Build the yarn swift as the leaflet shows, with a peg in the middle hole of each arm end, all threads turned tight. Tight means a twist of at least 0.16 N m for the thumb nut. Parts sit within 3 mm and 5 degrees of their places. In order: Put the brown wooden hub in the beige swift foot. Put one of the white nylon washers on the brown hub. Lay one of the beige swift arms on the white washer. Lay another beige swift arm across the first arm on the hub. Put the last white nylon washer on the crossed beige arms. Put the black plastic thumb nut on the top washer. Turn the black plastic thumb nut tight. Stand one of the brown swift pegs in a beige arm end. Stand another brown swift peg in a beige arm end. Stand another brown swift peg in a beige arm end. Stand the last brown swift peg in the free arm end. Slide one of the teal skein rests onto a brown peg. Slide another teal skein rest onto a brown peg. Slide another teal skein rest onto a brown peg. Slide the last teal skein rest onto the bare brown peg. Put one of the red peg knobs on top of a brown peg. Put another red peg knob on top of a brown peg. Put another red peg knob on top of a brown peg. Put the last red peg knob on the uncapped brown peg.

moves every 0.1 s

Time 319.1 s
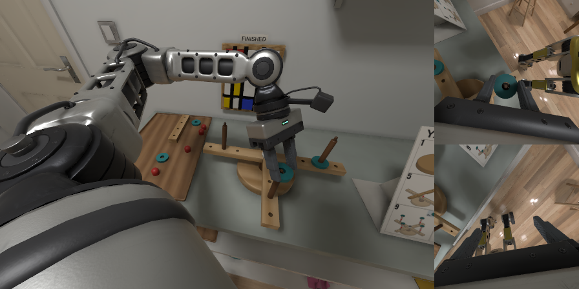C541 R591552248500600500565500424110e609508179 L538567303528587459417500444045e453523347 E549541

L500516501
L500520501
L500524500
L500526500e501504500
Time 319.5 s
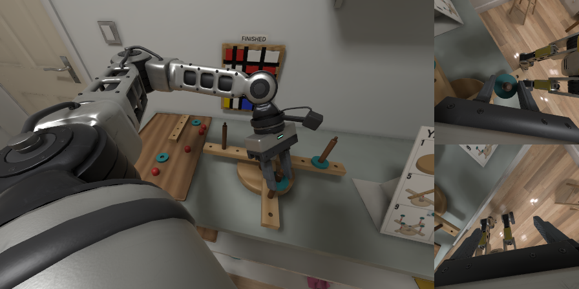C541 R591552248500600500565500424110e609508179 L538576303528586458417500444045e453526347 E549541

L500526500
L500525500
L500522500
L500517500
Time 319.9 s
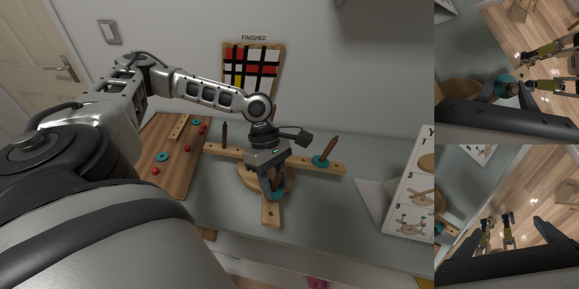C541 R591551248500600500565500424110e609508179 L538586303528586458417500444045e454528347 E549541

L500511500
L500508500
L500508500
L500507500
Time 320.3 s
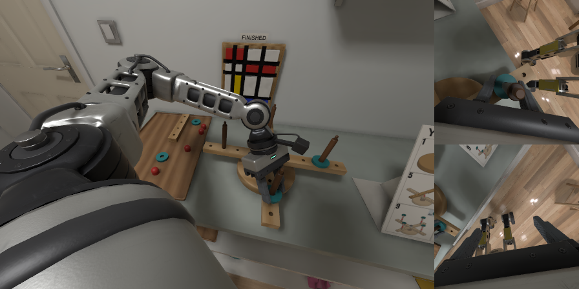C541 R591551248500600500565500424110e609508179 L538590303528587459417500444045e455529347 E549541

L499504500
hold
L500500500
hold
L500500500500500500518
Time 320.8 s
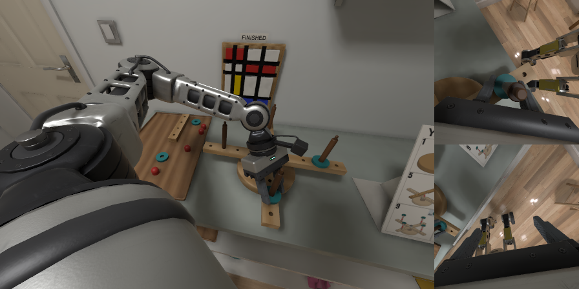C541 R591551248500600500565500424110e609508179 L538591303528587459417500444045e455530347 E549541

L500500500
hold
hold
L500499500
L500493500
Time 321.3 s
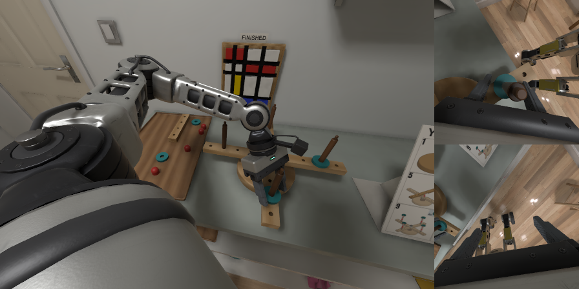C541 R591551248500600500565500424110e609508179 L538590303528587459417500444063e455530347 E549541

L499487501
L492484505500499500500
L483483510500498500500
L471487517500495500500
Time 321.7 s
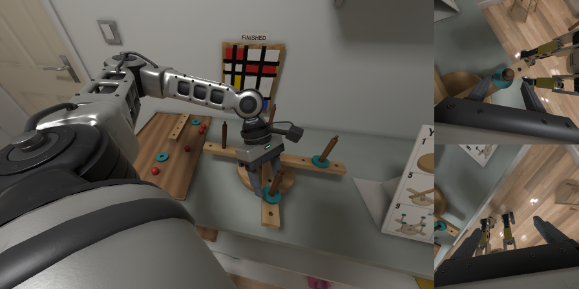C541 R590551248500600500565500424110e609508179 L533583307529587459419500442063e449528346 E549541

L462494523500492500500
L457499527500489500500
L455503528500487500500
L455505528500486501500
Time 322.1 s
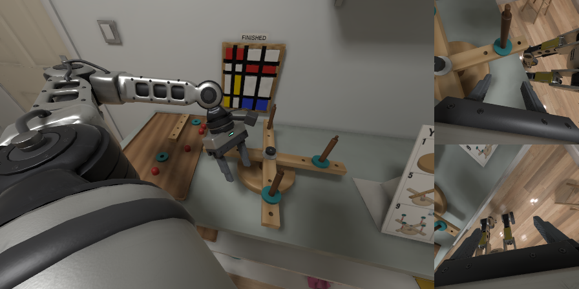C541 R591551248500600500565500424110e609508179 L514583319537586465431501428063e424530335 E549541

L455507528500486501500
L455508529500486500500e461506459
L455509529500487500500e466507460
L455510528500487500500e474505463
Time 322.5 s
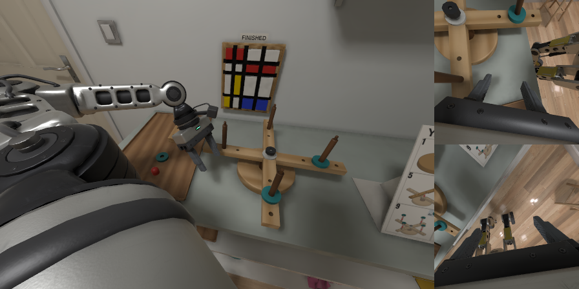C541 R591551248500600500565500424110e609508179 L494587332543586474447501415063e406533318 E549541

L455511528500486501500e478503465
L455511528500486501500e483502469
L455511529500486501500e487503473
L455512529500486501500
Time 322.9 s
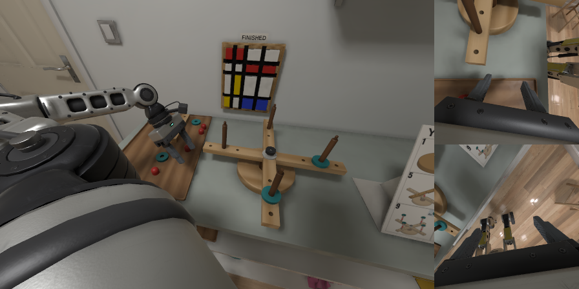C541 R591551248500600500565500424110e609508179 L474591344547586483467500406063e398534304 E549541

L456513529500486500500
L456515528500487500500
L457517527501487500500e497506490
L460519525501490501500
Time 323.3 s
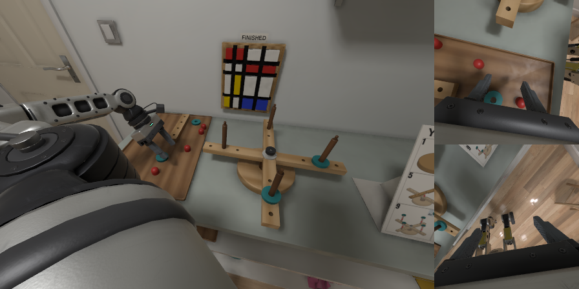C541 R590551248500600500565500424110e609508179 L454598356550586493486500401063e396535297 E549541

L466520522500494501500
L478519514500497500500
L489515507
L496508502
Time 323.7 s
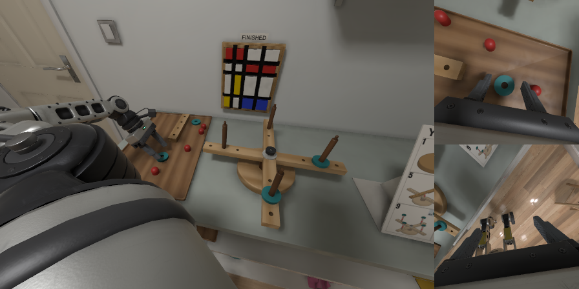C541 R591551248500600500565500424110e609508179 L446606362550586495490500401063e396537299 E549541

hold
hold
hold
L500505500
L500511500
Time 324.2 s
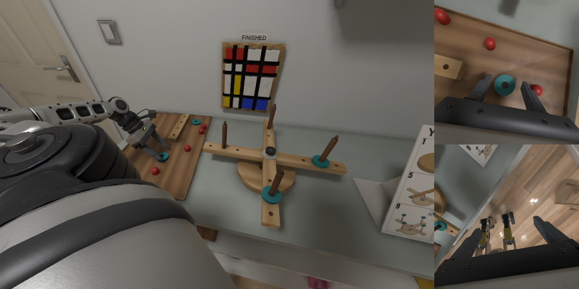C541 R591551248500600500565500424110e609508179 L446607362550586495490500401063e396537299 E549541

L500513500
L500513500500500501500
L500510500
L500505500
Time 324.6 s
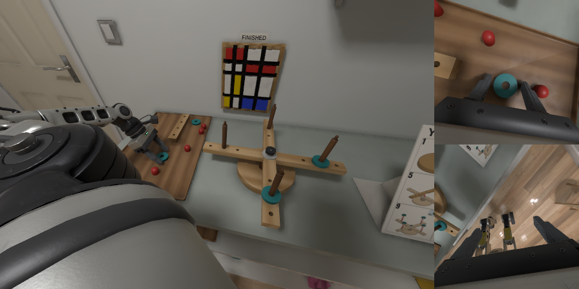C541 R591551248500600500565500424110e609508179 L446612362549587495490500401063e397537301 E549541

L500502500
hold
hold
L500500500500500500460
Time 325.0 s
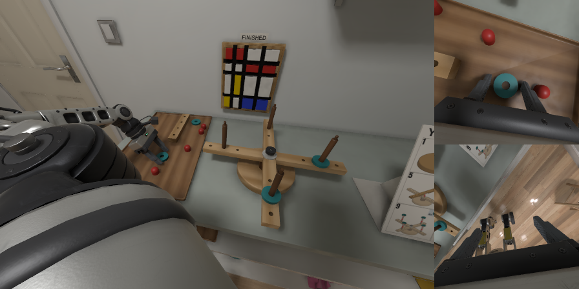C541 R591551248500600500565500424110e609508179 L446613362549587495490500401063e397538301 E549541

L500500500500500500460
L500500500500500500460
L500500500500500500490
L500499500500500500490
L501494500500500500490
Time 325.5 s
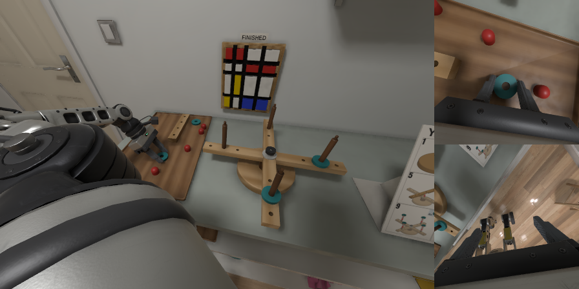C541 R591551248500600500565500424110e609508179 L446612362549587495490500401045e397538301 E549541

L502487500e499501497
L510481502
L521476504
L532474506
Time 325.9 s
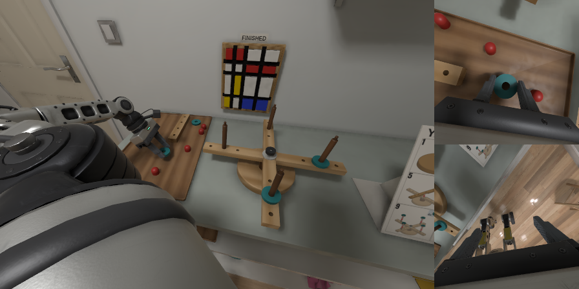C541 R591551248500600500565500424110e609508179 L451605363549587495490500400045e397537301 E549541

L540472508
L544473509
L546474509e512497524
L547476508e514498525
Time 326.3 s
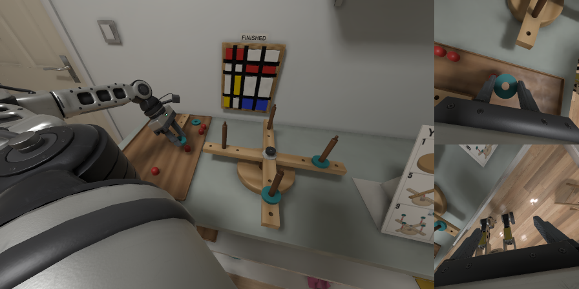C541 R591551248500600500565500424110e609508179 L469593366549587495490500401045e401534311 E549541

L547476509e517498527
L547476509
L547478509
L547479509
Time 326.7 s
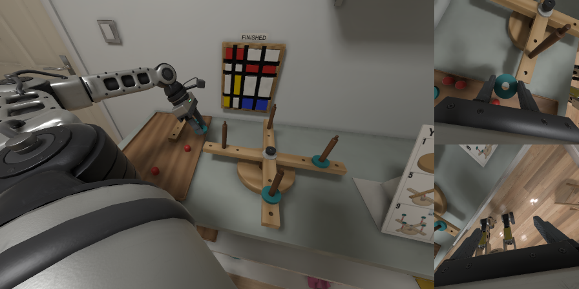C541 R591551248500600500565500424110e609508179 L490582370549587495490500401045e411532323 E549541

L547478510
L547478510
L548479509
L548479509
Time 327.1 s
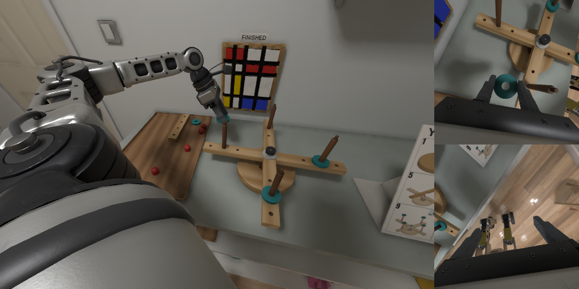C541 R591551248500600500565500424110e609508179 L511573374549587495490500401045e425529336 E549541

L548479509e539489521
L548480510e540487518
L547480510
L545481509
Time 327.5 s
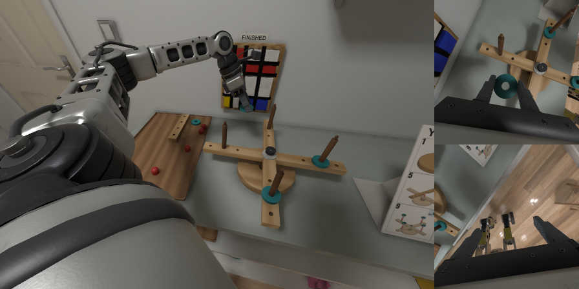C541 R591551248500600500565500424110e609508179 L533564378549587495490500401045e444524344 E549541

L540483507
L529488505
L518493504
L508496502
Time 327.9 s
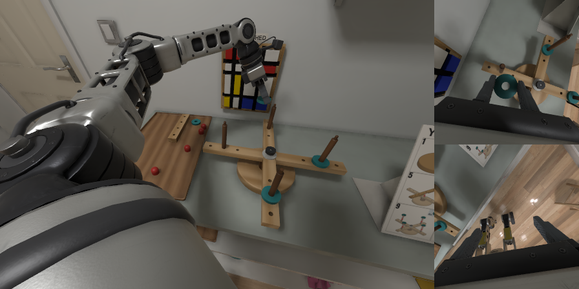C541 R590551248500600500565500424110e609508179 L546558380549587495490500401045e457521347 E549541

hold
hold
hold
L504501501
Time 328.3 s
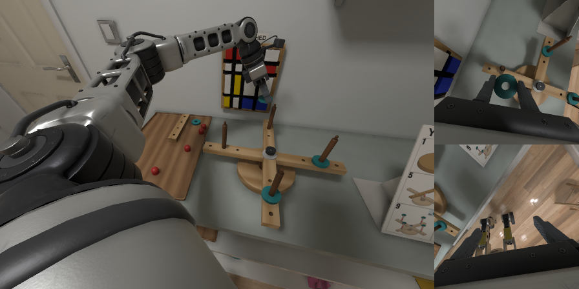C541 R591551248500600500565500424110e609508179 L547558381549587495490500400045e458521347 E549541

L509501502
L513502502
L515503503
L515504504
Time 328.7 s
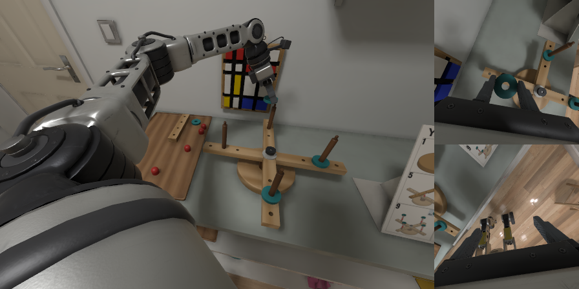C541 R591551248500600500565500424110e609508179 L553559382549587495490500401045e463521347 E549541

L514504503
L512504502
L509504502
L505504502
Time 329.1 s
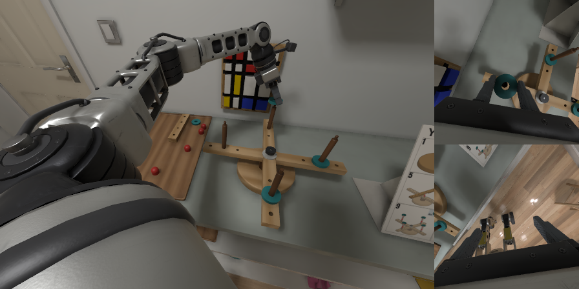C541 R591551248500600500565500424110e609508179 L557561383549587495490500401045e469521348 E549541

L502505501
L500508500
L500511500e498502500
L500512500e498502500
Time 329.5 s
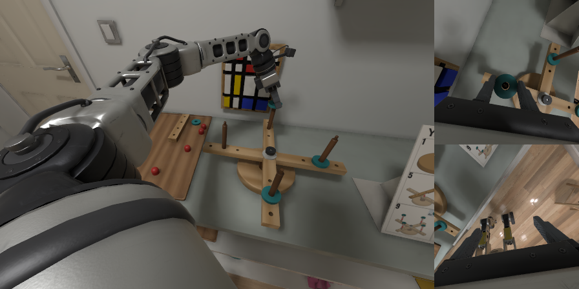C541 R591551248500600500565500424110e609508179 L558565383549587495490500401045e469523348 E549541

L500512500e498504500
L500516500e498506500
L500520500e498507500
L500524500e499507500
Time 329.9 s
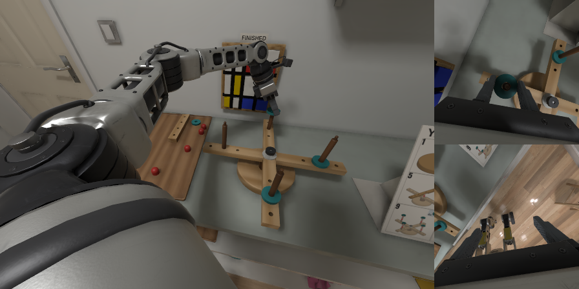C541 R591551248500600500565500424110e609508179 L558573383550587495490500401045e469525348 E549541

L500526500e499509500
L500526500
L500526500
L500522500
